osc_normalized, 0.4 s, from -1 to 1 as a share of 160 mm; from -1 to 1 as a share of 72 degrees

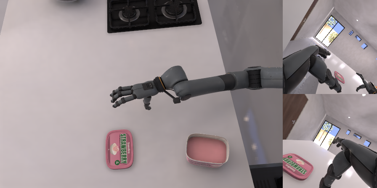R 753 -274 138, 57 24 -78, 79 9 61, 96, tips 17 -36 107, 32 130 106, 6 131 108, -21 131 104. L 452 223 274, 47 -86 -19, -88 -47 -4, 96, tips 17 13 122, 29 -106 124, 6 -107 125, -18 -107 121. Camera 671 247 1166, 3 -49 -87, -100 6 -7

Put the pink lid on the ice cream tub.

[-0.013, 0.502, -0.068, 0.356, 0.220, 0.043, -1.00, 0.000, 0.000, 0.000, 0.000, 0.000, 0.000, 0.000, 0.000, 0.000, 0.000, 0.000, 0.000, 0.000, 0.000, 0.000, 0.000, 0.000, 0.000, -1.00, 0.000, 0.000, 0.000, 0.000, 0.000, 0.000, 0.000, 0.000, 0.000, 0.000, 0.000, 0.000]
